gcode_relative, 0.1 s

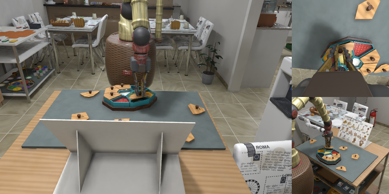R 553 117 104, 0 -1 -100, 25 -97 0, 13. Base. Camera 1496 195 599, -87 -4 -48, -7 100 3

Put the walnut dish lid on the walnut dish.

G91 G1 X-0.2 Y0.2 Z-2.5 A0.0 B0.0 C0.0 S0.0
